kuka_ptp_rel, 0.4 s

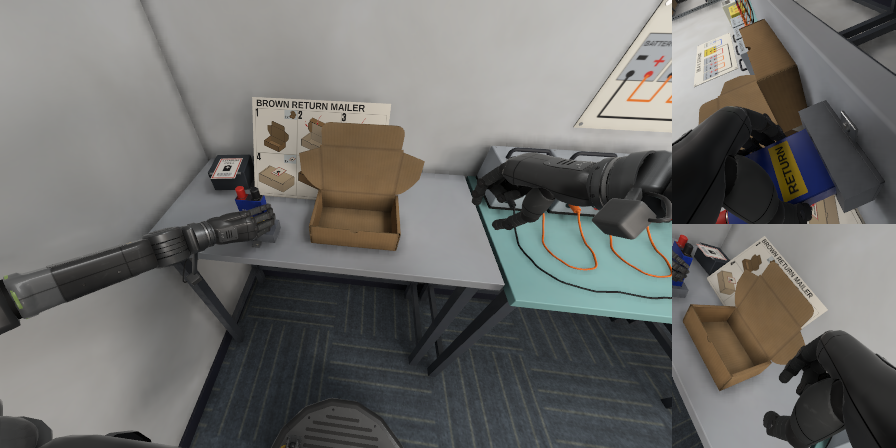R joints 66 73 -43 132 79 -63 25, 405 -206 274, 23 16 -96, 79 54 28, 20, tips 15 22 124, 15 72 125, 6 44 74, -10 40 66, -21 39 60. L joints 45 70 -70 102 11 7 -21, 534 283 73, 94 -1 -34, 1 100 0, 65, tips 16 -7 124, 21 -87 125, 4 -87 125, -13 -87 122, -28 -91 109. Torso joints 330. Base. Camera 79 9 562, 68 8 -73, 11 -99 0

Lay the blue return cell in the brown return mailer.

R: PTP_REL {A1 -0.02, A2 0.06, A3 0.02, A4 0.02, A5 0.04, A6 0.04, A7 -0.02}
L: PTP_REL {A1 2.91, A2 1.12, A3 -2.10, A4 1.37, A5 -0.25, A6 -0.67, A7 1.63}
L: GRIP(49.7)
L: SET_thumb({thumb_x -0.6, thumb_y -1.0, thumb_z -0.3})
L: SET_index({index_x 0.0, index_y 3.2, index_z -0.1})
L: SET_middle({middle_x -0.1, middle_y 2.6, middle_z 0.0})
